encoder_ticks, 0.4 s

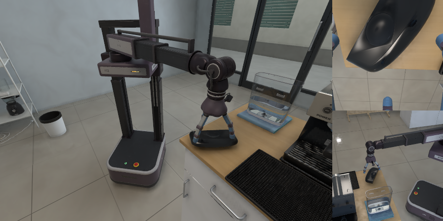R joints -48 147 184 0 -90 31, 569 570 85, 0 0 -100, 96 29 0, 142, tips 0 -82 147, 71 41 147, -71 41 147. Torso joints 751. Camera 1079 489 482, -84 -15 -52, -17 99 -2
1505,147,184,2045,1023,2397,142,0,-82,147,71,41,147,-71,41,147,751

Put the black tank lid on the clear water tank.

1477,152,189,2050,1024,2479,142,0,-82,147,71,41,147,-71,41,147,751
